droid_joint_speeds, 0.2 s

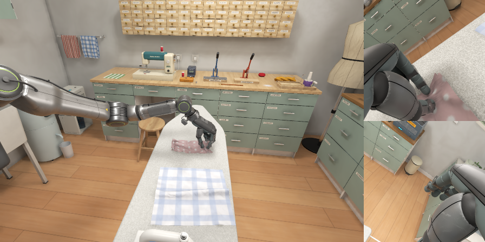R joints 121 7 36 13 -115 27, 708 44 1567, 0 0 -100, 100 0 0, 114, tips 18 -13 147, 25 124 148, 5 125 149, -15 125 145, -33 123 122. L joints 26 50 73 50 -66 -6, 706 615 898, 1 0 -100, -100 0 -1, 1, tips 18 -41 148, 19 -70 150, 8 -52 88, -12 -48 79, -26 -46 71. Torso joints 772. Camera 686 -169 1469, -12 87 -48, 99 14 1

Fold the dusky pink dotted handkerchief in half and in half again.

[0.00, 0.00, 0.00, 0.00, 0.00, 0.00, 0.00, 0.000, 0.000, 0.000, 0.000, 0.000, 0.000, 0.000, 0.000, 0.000, 0.000, 0.000, 0.000, 0.000, 0.000, 0.000, -0.04, 0.02, 0.06, 0.01, -0.01, 0.03, 1.00, 0.001, -0.018, 0.001, 0.003, 0.015, -0.001, 0.000, 0.000, 0.000, 0.000, 0.000, 0.000, 0.000, 0.000, 0.000, 0.000]
